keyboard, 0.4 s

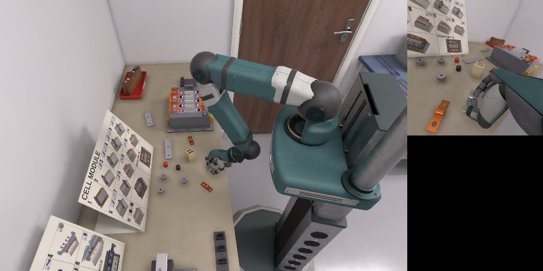R 23 912 625, -33 91 -24, -58 0 81, 0, tips 18 35 106, 19 56 108, 6 44 63. Base. Camera 936, -1 74 67, 100 1 0

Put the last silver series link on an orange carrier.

> r4 w9 e1 x1
